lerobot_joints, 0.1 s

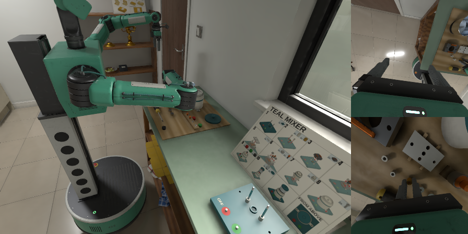R joints 82 14 -96 99 82 -84 40, 512 37 36, -1 0 -100, 71 -70 0, 15. L joints 133 65 -120 95 108 -98 27, 553 459 313, 0 0 -100, 0 -100 0, 110. Torso joints 602. Base. Camera 183 -943 647, 30 77 -57, 94 -35 3
{"right_j1.pos": 82.5, "right_j2.pos": 14.3, "right_j3.pos": -95.5, "right_j4.pos": 98.7, "right_j5.pos": 81.8, "right_j6.pos": -83.9, "right_j7.pos": 39.7, "right_grip.pos": 14, "left_j1.pos": 132.9, "left_j2.pos": 64.6, "left_j3.pos": -119.6, "left_j4.pos": 94.6, "left_j5.pos": 107.9, "left_j6.pos": -98.5, "left_j7.pos": 26.6, "left_grip.pos": 100, "t1.pos": 602.3, "forward.pos": 0.0, "left.pos": 0.0, "turn_left.pos": 0.0}

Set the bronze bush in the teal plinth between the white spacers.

{"right_j1.pos": 83.9, "right_j2.pos": 14.4, "right_j3.pos": -95.0, "right_j4.pos": 99.2, "right_j5.pos": 83.3, "right_j6.pos": -84.7, "right_j7.pos": 39.9, "right_grip.pos": 10, "left_j1.pos": 132.8, "left_j2.pos": 64.7, "left_j3.pos": -119.6, "left_j4.pos": 94.7, "left_j5.pos": 107.8, "left_j6.pos": -98.3, "left_j7.pos": 26.7, "left_grip.pos": 100, "t1.pos": 603.9, "forward.pos": 0.0, "left.pos": 0.0, "turn_left.pos": 0.0}
